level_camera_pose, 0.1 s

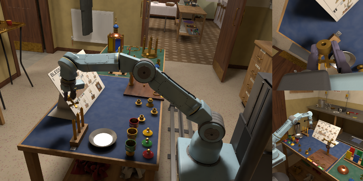R -306 552 893, -19 98 7, 75 10 65, 27. Base. Camera 731, 3 48 88, 100 -6 0
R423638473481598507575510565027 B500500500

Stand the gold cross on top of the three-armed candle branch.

R432635476477597505578515560018
